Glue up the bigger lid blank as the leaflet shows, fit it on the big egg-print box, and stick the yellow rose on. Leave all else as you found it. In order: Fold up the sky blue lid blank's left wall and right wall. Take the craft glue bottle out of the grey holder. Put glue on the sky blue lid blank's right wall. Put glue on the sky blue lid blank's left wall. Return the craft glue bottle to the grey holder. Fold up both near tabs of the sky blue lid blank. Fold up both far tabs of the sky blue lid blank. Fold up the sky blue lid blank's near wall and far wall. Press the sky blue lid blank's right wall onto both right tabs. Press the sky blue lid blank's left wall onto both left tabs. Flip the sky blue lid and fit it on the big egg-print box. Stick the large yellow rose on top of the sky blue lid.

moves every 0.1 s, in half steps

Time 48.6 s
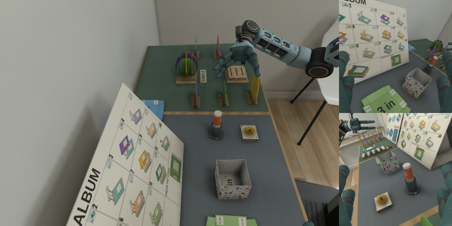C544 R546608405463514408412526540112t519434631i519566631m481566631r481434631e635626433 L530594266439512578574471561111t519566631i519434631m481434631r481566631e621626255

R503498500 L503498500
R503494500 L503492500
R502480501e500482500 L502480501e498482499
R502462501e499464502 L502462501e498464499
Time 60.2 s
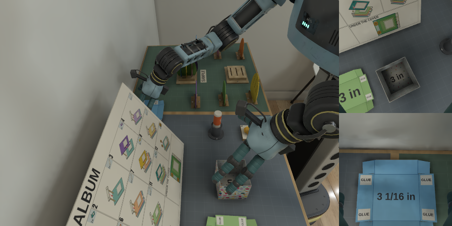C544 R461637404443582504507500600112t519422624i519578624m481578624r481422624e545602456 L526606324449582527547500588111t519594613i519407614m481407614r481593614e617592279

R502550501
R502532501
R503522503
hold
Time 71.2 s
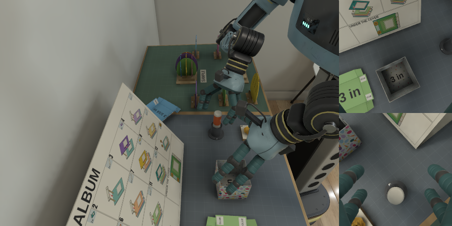C544 R525621370459582459429500570076t519455631i519547631m481547631r481454631e553608461 L526606324449582527547500588111t519594613i519407614m481407614r481593614e617592280

R502522501t500511500i500488500m500489500r500511500
R502518501t500511500i500488500m500489500r500512500
R500510503t500511500i500488500m500489500r500512500
R500504503500500500500t500512500i500488500m500488500r500512500
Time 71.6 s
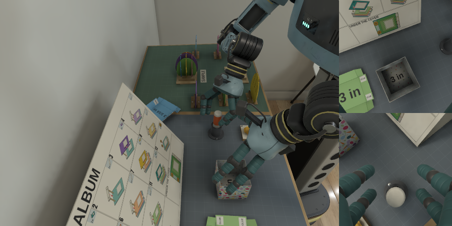C544 R525624370460582459429500570049t519468632i519533631m481535631r481467631e555609462 L526606324449582527547500588111t519594613i519407614m481407614r481593614e617592280

Rt500505500i500494500m500489500r500505500
Rt500505500i500495500m500495500r500505500
Rt500502499i500499499r500502499
Rt500506499i500493499m500495499r500507499
Rt500506500i500495500m500494500r500505500
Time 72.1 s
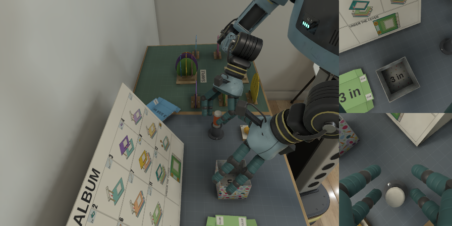C544 R525624370460582459429500570036t519475631i519527631m481527631r481473631e555609462 L526606324449582527547500588111t519594613i519407614m481407614r481593614e617592280

Rr500504500
Rt500504500i500496500m500495500r500504500
Rt500505500i500495500m500494500r500505500
Rt500505500i500495500m500494500
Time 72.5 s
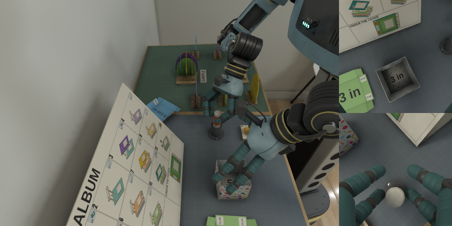C544 R525624370460582459429500570024t519481631i519522631m481521631r481479631e555609462 L526606324449582527547500588111t519594613i519407614m481407614r481593614e617592280

Rt500505500i500495500m500494500r500504500
Rt500505500i500495500m500494500r500505500
Rt500505500i500495500m500500499r500499500
Rt500505500i500495500m500500499r500499500
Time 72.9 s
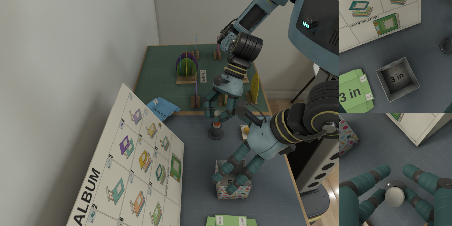C544 R525624370460582459429500570012t519487631i519516631m481517632r481481631e555609462 L526606324449582527547500588111t519594613i519407614m481407614r481593614e617592280

Rt500505500i500495500
Rt500505500i500495500r500501500
Rt500505500i500495500r500501500
Rt500504500i500495500
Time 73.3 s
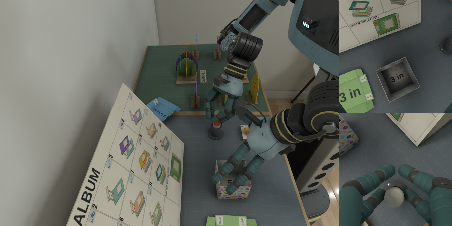C544 R525624370460582459429500570001t519493631i519510631m481518631r481480631e555609462 L526606324449582527547500588111t519594613i519407614m481407614r481593614e617592280

Ri500495500
Ri500495500
Rt500503499i500497499m500496499r500505499
Rt500504498i500496497m500495498r500506498
Rt500505498i500495497m500494498r500507498
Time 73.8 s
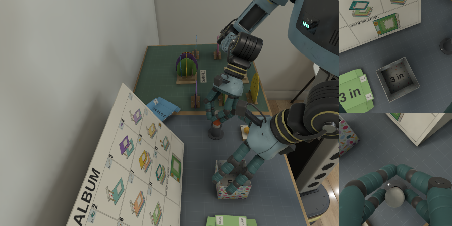C544 R525624370460582459429500570000t519495631i519508631m481517631r481481631e555609462 L526606324449582527547500588111t519594613i519407614m481407614r481593614e617592280

hold
hold
R503486503
R502470501e484492491
R502448501i500495498e476486482
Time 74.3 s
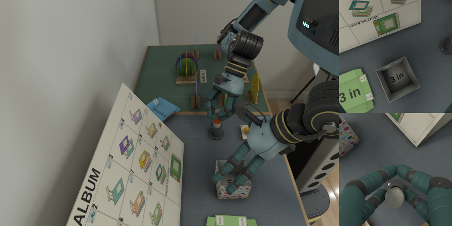C544 R525623370460582459429500570000t519496631i519508631m481517631r481481631e554609462 L526606324449582527547500588111t519594613i519407614m481407614r481593614e617592280

R499434504t500503498
R486422522500504500500i500496498
R468422543500510500500
R449434567500514500500
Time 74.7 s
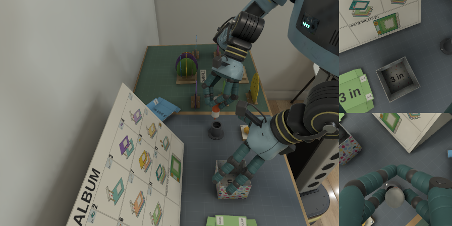C544 R522609373459582460431500572000t519496631i519508631m481517631r481481631e549606459 L526606324449582527547500588111t519594613i519407614m481407614r481593614e617592280

R436450582501518498500
R428472591503518500500e494480556
R426490594502520501500t500502499e503482566
R426510594502520501500e516486573
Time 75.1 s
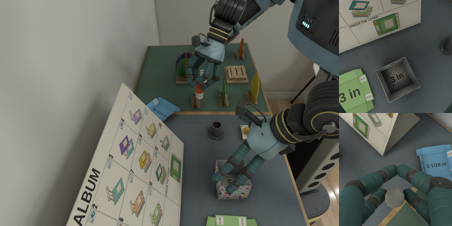C544 R511603386456582464438501578000t519496631i519508631m481517631r481481631e548602468 L526606324449582527547500588111t519594613i519407614m481407614r481593614e617592280

R428526591500520500500e526492571
R435540584500518500500
R443546575500516503500
R455544561500514503500
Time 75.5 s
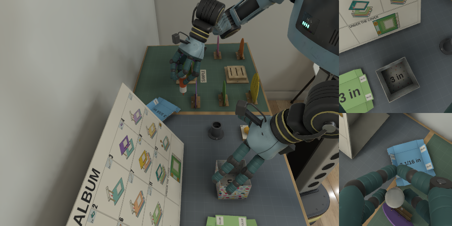C544 R497609404452582470448501585000t519495631i519508631m481517631r481481631e553601480 L526606324449582527547500588111t519594613i519407614m481407614r481593614e617592280

R466536548502512501500
R481522528
R491510513
R499502504i500497499
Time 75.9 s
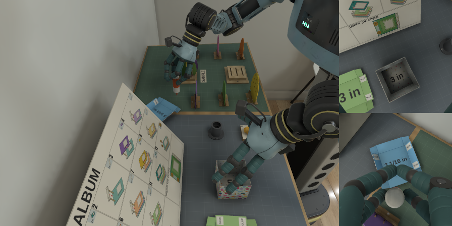C544 R492614410450582473453500588000t519495631i519508631m481517631r481481631e556601484 L526606324449582527547500588111t519594613i519407614m481407614r481593614e617592280

hold
Rt500502499
hold
Ri500497498
R503498500
hold
R503498500
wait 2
R479502506
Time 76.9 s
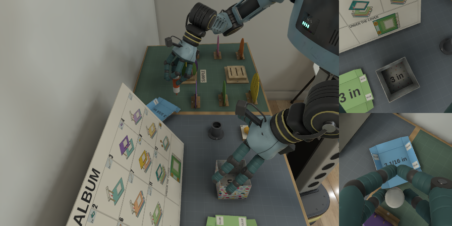C544 R492614410450582473453500588000t519495631i519509630m481517631r481481631e556601484 L526606324449582527547500588111t519594613i519407614m481407614r481593614e617592280

R455506509
R429510515
R416512520
R415514521499500502500
